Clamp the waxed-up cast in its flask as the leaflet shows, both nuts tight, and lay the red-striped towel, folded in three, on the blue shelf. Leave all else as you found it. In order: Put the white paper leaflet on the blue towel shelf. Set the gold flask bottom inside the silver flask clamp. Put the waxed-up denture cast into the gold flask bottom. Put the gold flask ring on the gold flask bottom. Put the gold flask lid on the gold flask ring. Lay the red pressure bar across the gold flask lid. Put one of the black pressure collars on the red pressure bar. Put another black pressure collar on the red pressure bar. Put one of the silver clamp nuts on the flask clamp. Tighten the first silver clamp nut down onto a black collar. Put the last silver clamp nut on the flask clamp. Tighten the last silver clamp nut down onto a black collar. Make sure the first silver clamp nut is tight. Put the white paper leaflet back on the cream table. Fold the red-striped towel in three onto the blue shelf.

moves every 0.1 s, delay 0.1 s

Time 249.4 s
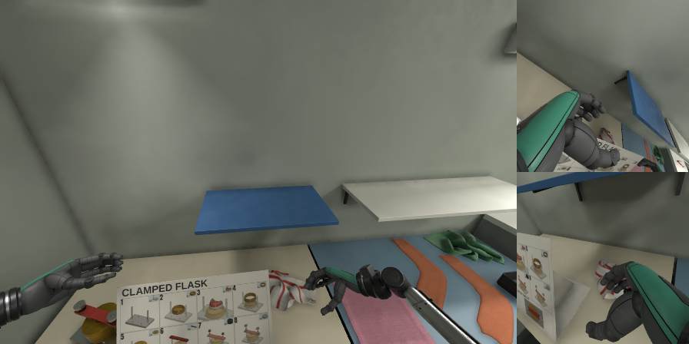C525 R549644338439574473463503593065t515507624i521586625m504586625r488587622l473589609e605595249 L415597329596511526528471409064t515493624i521414625m504414626r488413622l472411609e410603218 E494525

R539510495522473474500 L554470505508496504500
R539511495522473474500 L555473505507496504500
R534510495520476477500 L556475505507496504500
R527508496516482483500 L557475505507496505500
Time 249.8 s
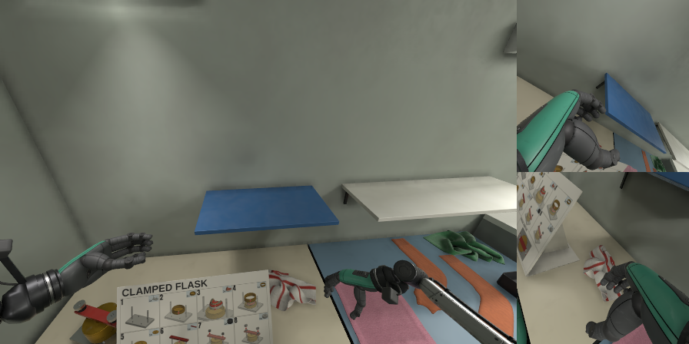C525 R568649337481597486429497571065t515507624i521586625m504586625r488587622l473589609e612588249 L438584332593514533535483408064t515493624i521414625m504414626r488413622l472411609e416606216 E494525

R517505497510489489500 L556476505507496504500
R507502499504495495500 L553478505507496504500
L544481505506496504500
L531486504504497503500
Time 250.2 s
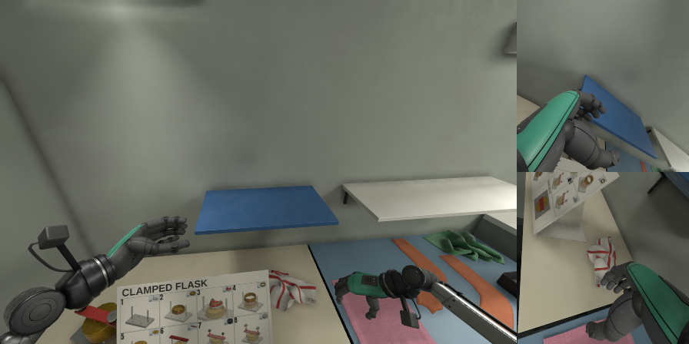C524 R577651337500600500417500556065t515507624i521586625m504586625r488587622l473589609e615585246 L462574334590516540541495409064t515493624i521414625m504414626r488413622l472411609e424610220 E494525

L518491502
hold
L501499500501500500500
hold
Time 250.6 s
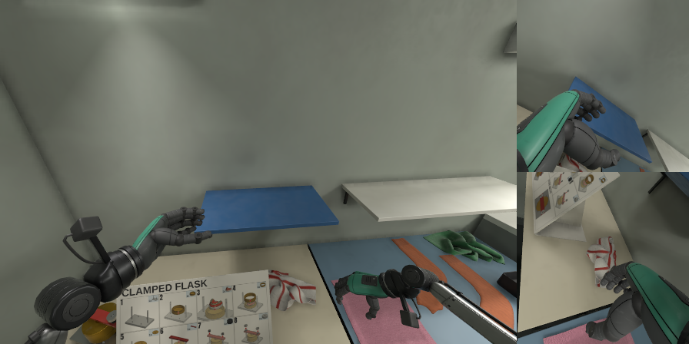C525 R577652336500600500417500556065t515507624i521586625m504586625r488587622l473589609e614585246 L471569335589517543544499410064t515493624i521414625m504414626r488413622l472411609e430612223 E494525

hold
Lt500501500i500499500l500499500
Lt500505501i500494501m500496500r500507499
Lt500511500i501490501m501490500r501528489l503519501
Lt500516499i502484499m502484500r502544466l506544487
